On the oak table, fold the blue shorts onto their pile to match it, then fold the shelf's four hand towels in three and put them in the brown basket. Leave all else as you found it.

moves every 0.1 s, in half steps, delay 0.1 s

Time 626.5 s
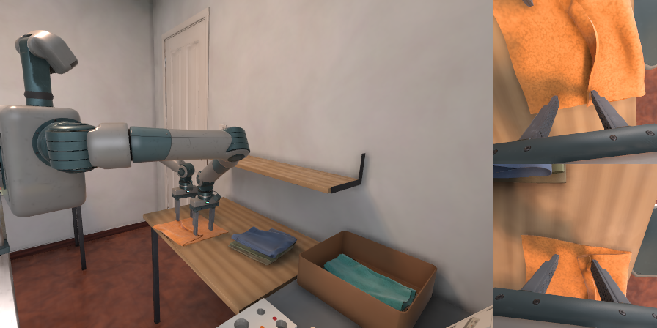C511 R456636516495600506423500436070e490521448 L425636553497600504421500438070e352533570

hold
hold
hold
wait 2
R498492494 L494486502498516500500
R497486492502498502496 L490474507496532498496
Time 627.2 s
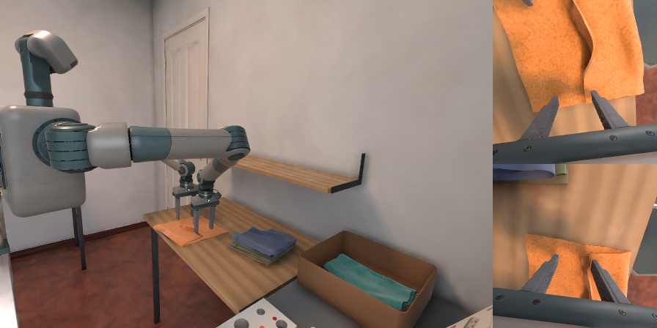C511 R456634517495600506423500436070e490521448 L425635553497600504421500438070e352532570

R497482490 L487464511496544498500
R495482490502496502500 L487464511496546496500
R495484490502496502500 L486468507496548498500
R495486492502496502497 L488472507496548498497e484486507
R496488494502496502500 L490480505496548498500e490488505
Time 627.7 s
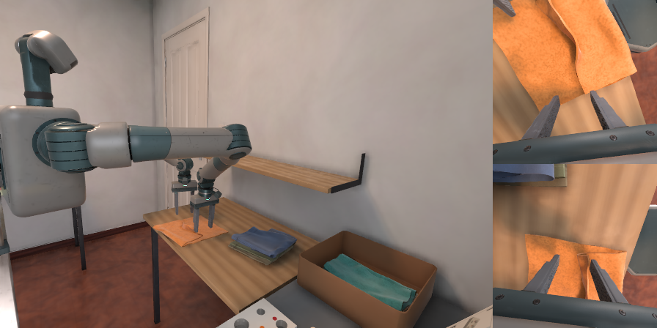C511 R456632515494600507424500435066e491519445 L423629555499600502407500463066e347529572

R494490496502496502500 L492488503498548498500
R494494496 L490494503498548500500
R494494496500496500500 L490494503500548500500
R494494498500496500500 L490494503500548500500
R492494499500494500497 L492494503500546500497
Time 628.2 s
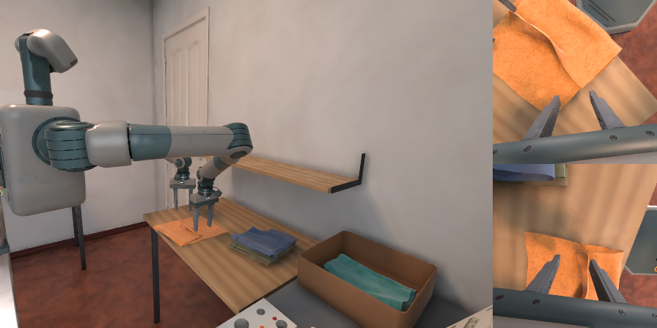C511 R455630514493599508426500433063e492518444 L422626556500600500400500498063e344527573

L492496501500546500500
R492496501500496500500 L492496501500548500500
R492496501500496500500 L492496501500548500500e500500500
R492496501500494500500 L492496501500548500500e502496500
R492498501 L492496499500548500500
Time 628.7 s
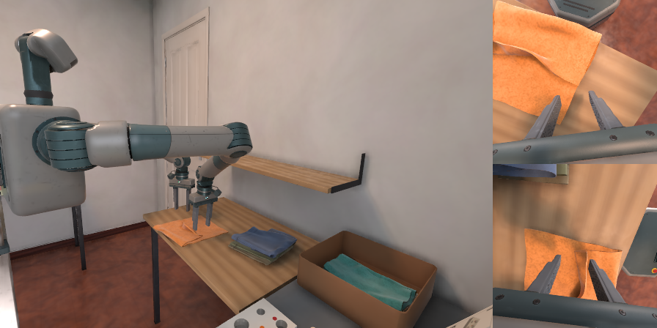C511 R454629515492599508428500430060e492518445 L420626557500600500405500532060e343527574

R494498500500496500497 L492498499500548500497
R492496501500496500500 L494496498500548500500
R492496501500494500500 L494496500500548500500
R492498501 L494498498500548500500
R492498501500494500500 L494498498500546500500
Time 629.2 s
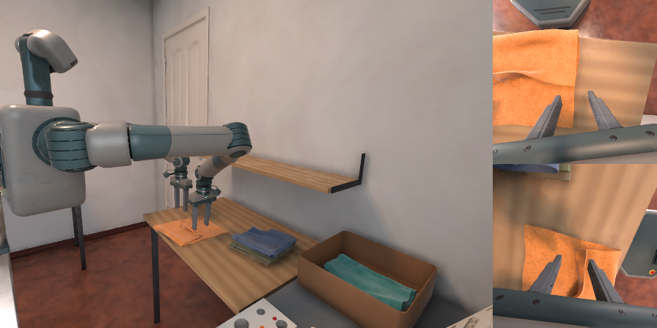C511 R452629515492599507431500428057e491518446 L419625557500600500423500563057e342526574

R492498501 L496498496500546500500e500498500
R492498501500494500497 L496498494502548498497
R492498501 L498500494502548498500
R490498501502494500500 L497500492502548498500
R490498501502494500500e493496513 L497502492500548498500
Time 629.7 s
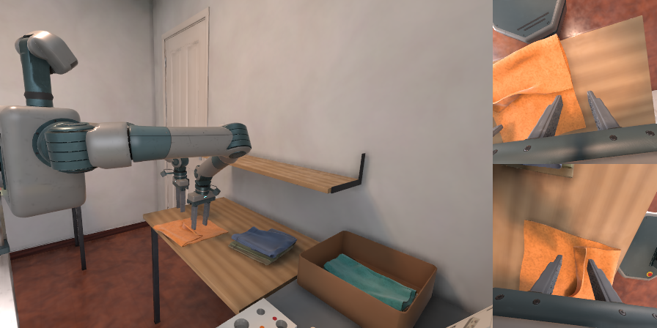C511 R451629516492599507434500425054e491518446 L418625556501600500449500586054e341526575

R490500503500494500500e493496513 L499504492500548496497
R490500503500494498500e493500513 L499504492500548496500
R490500503500494500497 L499504490502546496500
R490500503500494500497 L501504488502546498500e506504498
R490498503500494500500 L501504488502548498500e508498497
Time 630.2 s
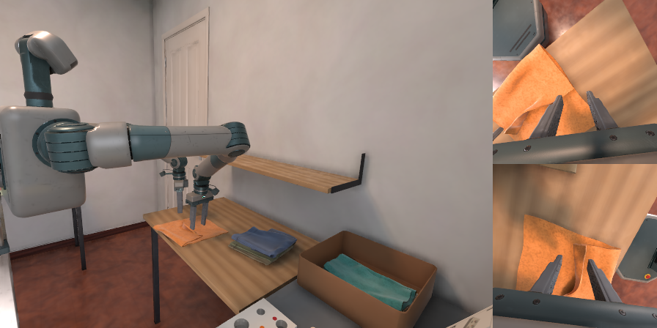C511 R449629516492599507437500422053e490518448 L418626555503600500482501598051e340527575

R490500503500494500500 L503504490500548498500
R492500503500494500500 L501504492500548496497
R492500501 L503506492500548496500
R492500501500496500500 L503506490500548496500
R492500501500496500500 L503508490500548498500
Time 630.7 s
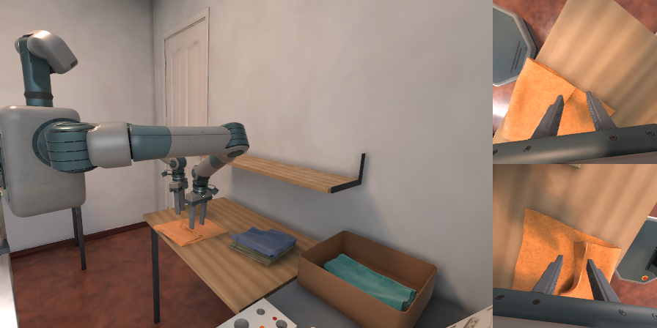C511 R448630517491599506440500420051e489518449 L419628553505600499517500598048e340527575

R492500503500494500500 L505508488500548498500
R494502502 L505510488500546498500
R494502502500494500500 L505512488498546498500
R494502500 L505514488498548498500e512510495
R494502500502494500500 L505514488498548498497
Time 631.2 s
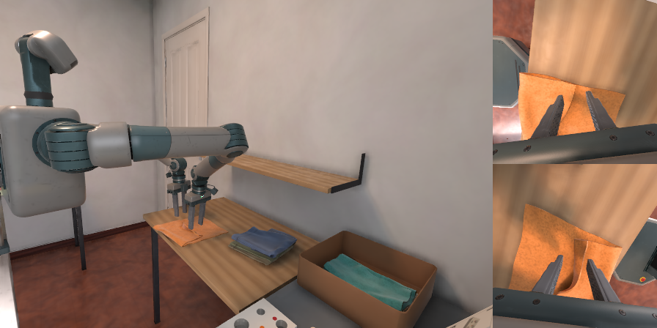C511 R446630518491599506443500418051e488519451 L420630551506600496550500586048e341529575

R494502500 L505514486500548498500
R494502500500496500500 L505512488500544498500
R494502500 L503510490500532498500
hold
hold
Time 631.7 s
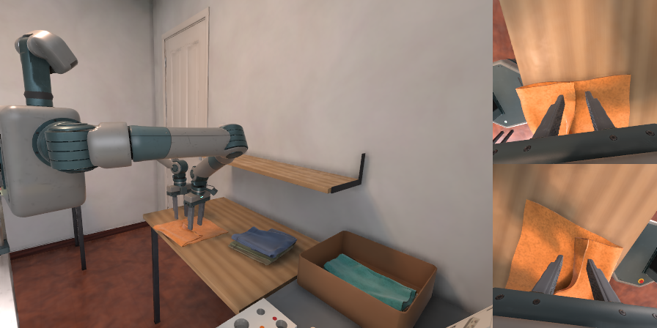C511 R445631518491599506446500416051e488519451 L421633549505600494576500565045e343531574

L498498498
hold
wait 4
R500496496 L498496498
hold
hold
